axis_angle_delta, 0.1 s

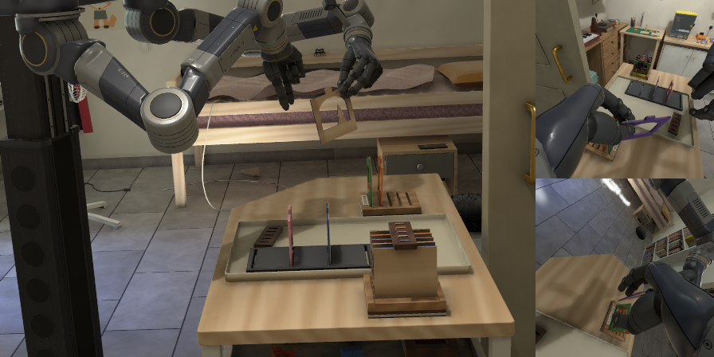R 448 60 1104, 21 6 -98, -24 97 0, 36, tips 15 21 125, 24 72 126, 6 72 125, -10 40 63, -22 40 57. L 541 192 1103, -35 -54 -77, -81 59 -5, 0, tips 15 -38 125, 24 -52 126, 7 -54 125, -10 -43 56, -22 -42 51. Base. Camera 1021 -1679 1446, -32 91 -27, 95 32 -6

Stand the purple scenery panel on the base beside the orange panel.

right position: 0.6 -2.0 -1.0; rotation: -0.02 0.12 -0.99 9.6; gripper: 3.6; thumb: 0.0 0.0 0.0; index: 0.0 0.0 0.0; middle: 0.0 0.0 0.0; ring: 0.0 0.0 0.2; little: 0.0 0.0 0.2
left position: 1.4 1.0 -0.3; rotation: -0.12 0.16 0.98 9.2; thumb: 0.1 -1.0 -0.3; index: -0.2 0.7 -0.2; middle: 0.0 0.4 -0.2; ring: 0.0 -0.1 0.0; little: 0.1 0.1 0.1
base: 0.0 0.0 0.0
